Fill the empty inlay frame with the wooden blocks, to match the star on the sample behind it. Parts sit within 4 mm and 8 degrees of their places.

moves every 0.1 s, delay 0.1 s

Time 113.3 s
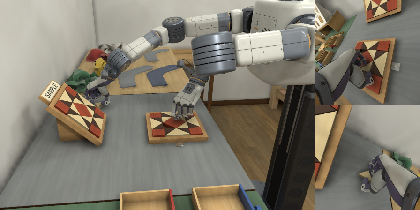C525 R436617497500600500403500524019t517523607i517571608m506543574r490540566l479539560e518549548 L522614461498600504567498574013t517473607i517434608m506455563r490458556l478459551e532539400

hold
hold
hold
Rt501505500i500495500 Lt500497499i501504499
Lt501500500i500501500
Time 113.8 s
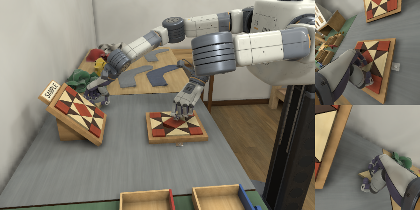C525 R436618497500600500403500524019t517523607i517571608m506543574r490540566l479539560e518549548 L522614461498600504567498574013t516473607i517434608m506455563r490458556l478459551e532539400

R500500499i500495500 Lt500502500i500498500
Ri501495500 Lt499505500i499495500
Rt499498499i500498499 Lt498510500i498488499m500501503r500501502l500501501
R500501500t500501498i501496498m500500498r500500498l500500498 Li499490499m500501506r500503503l500501504
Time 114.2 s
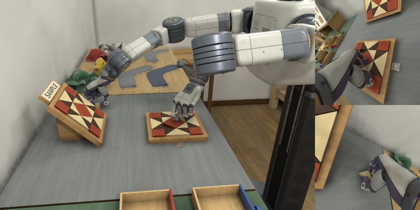C525 R436617496500600500403500524013t518527607i517566609m506543574r490540566l479539560e518549548 L522614461497600504567498574018t516476607i517431608m506455563r490458556l478459551e532539400

Rt500504497i501495497m500500497r500500497 Lt500506500r500502506l500501503
Rt501506498m500500497l501500497 Lm500500506r500501504l501501506
R500495500t501507498i501493498m500500497r500500497l501501497 L500495500m500500506r500500503l501501504
R500487500t500506498m500500497r500500497 L500487499r500500502l501501504
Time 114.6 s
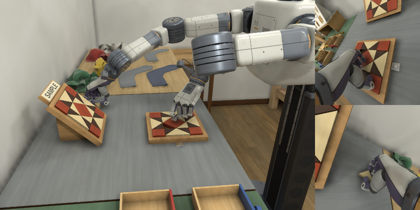C525 R436618496500600500403500524013t518527606i518566608m506543571r490540563l479539557e518549548 L522614461498600504567498574029t516484607i516422607m506457570r490460562l478460556e532539400

R505477496500498500500m500500497r500500497l500500498 L496478490500504500500m500500503r500500502l500500502
R515469489500494500500i501493497m500500497r500500497l500500498 L489472476500511500500r500500502
R528470480500488500500 L483473460499518499500r500500502l500500501
R540483470500482500500m500500497r500501497l500501498 L480479449499523499500r500500502
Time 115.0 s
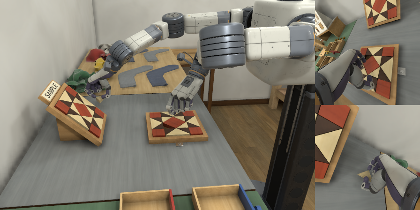C525 R440607494500600500402500519013t517527607i518566609m506543568r490540560l479540554e517544551 L518605454498600504574498567029t516484607i516422607m506457574r490460564l478461559e536533393

R548495464500478500500 L477483444499525500500e554480434
R549499463500477500500m500500497l500501498 L476485443499526500500e561486440
R549500463500477499500t501506497m500501498r499501498l500501498 L476485444499526500500e565493446
R550501464500477499500 L476485444499526501500e563500457
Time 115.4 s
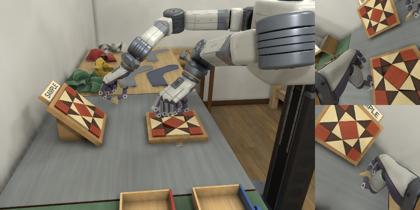C525 R462605477499600500401499484013t517527607i517566609m506544564r490541557l478541552e518540558 L508597428501600503595498532029t516484607i516422607m506457574r490460566l479461560e564524361

R551501463500477499500 L477485445498525501500e557503466
R550501463500477499500m500501499r500502499 L479486448498524501500e548504476
R549501463500477499500 L481488455499521501500e535503485
R549501464500478499500 L484490464499516501500
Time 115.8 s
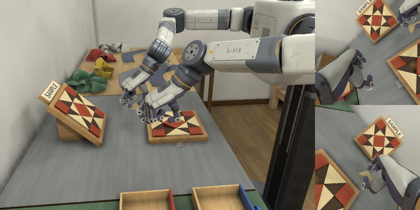C525 R481605463499600500410500456014t518527607i517566609m506545563r490542556l478542551e518540556 L500592409501600501600499501029t516484607i516422607m506457574r490460566l479461560e580525352

R548500464500478500500 L488493473499512501500
R544501467500480500500 L492496481499509500500
R538503472500483499500 L496497489500506500500
R530508478499486499500 L498498495
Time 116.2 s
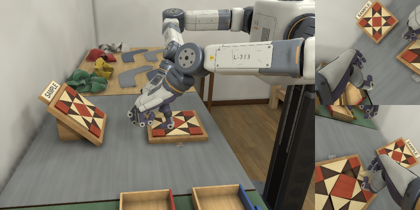C525 R502605448499600501430500429014t518527607i517566609m506545563r490543556l478542551e517540547 L495589398500600500599500484029t516484607i516422607m506457574r490460566l479461560e587526349

R519511486499491500500
R510512493500495500500
R503508498
R501504500
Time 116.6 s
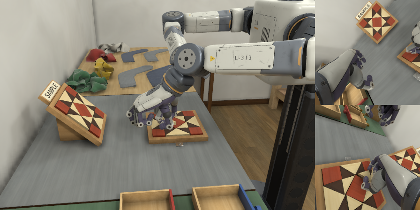C525 R507609444499600500437500423014t518527607i517566609m506545563r490543556l478542551e517542544 L495588398500600500599500484029t516484607i516422607m506457574r490460566l479461560e588526349

R500501500
hold
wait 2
R499501500499500499500
R499502500499500498500
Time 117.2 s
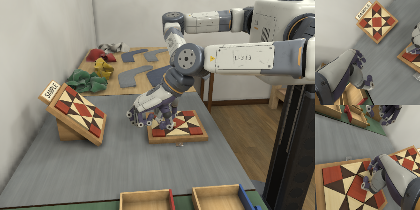C525 R507610443500600500437500423014t518527607i517566609m506545563r490543556l478542551e517543544 L495589398500600500599500484029t516484607i516422607m506457574r490460566l479461560e588526349

R499504500
R499505500
R500507500
R500507500
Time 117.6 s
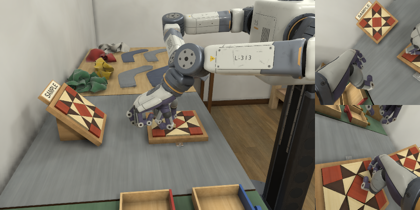C525 R507612444501600499436500423014t518527607i517566609m506545563r490543556l478542551e517544544 L495589398500600500599500484029t516484607i516422607m506457574r490460566l479461560e588526349

R500506500
R500505500
R500504500
hold
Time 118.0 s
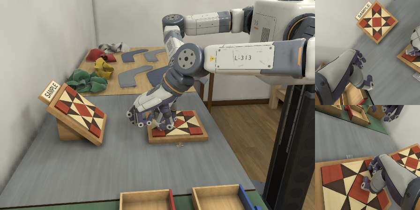C525 R507614444501600499436500423014t518527607i517566609m506545563r490543556l478542551e517546544 L495589398500600500599500484029t516484607i516422607m506457574r490460566l479461560e588526349

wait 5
Rt500503499i501496498
Rt500499500i500499500
Rt500498500i500502500
Rt499495500i499505500
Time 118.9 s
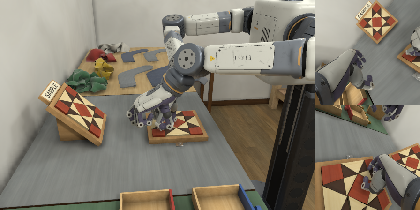C525 R507614444501600499436500423014t518526607i518565608m506545563r490543556l478542551e517546544 L495589398500600500599500484029t516484607i516422607m506457574r490460566l479461560e588526349

Rt499491501i499513500m500499503r500499502l500499501
Rt498491500i498514499m500499507r500497503l500499503
Ri498512499m500498507r500499505l500499503
Ri499507499m500499507r500499504l501498506
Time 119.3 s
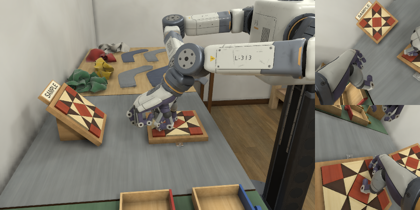C525 R507614444501600499436500423029t516517607i516578608m506544567r490541558l478541553e517546544 L495589398500600500599500484029t516484607i516422607m506457574r490460566l479461560e588526349

Ri500500499m500500505r500501505l500500503
Ri500497500r500499505l500500503
R500495500t500501500i500496501r500499504l500500502
R500486502i500497501l501499503
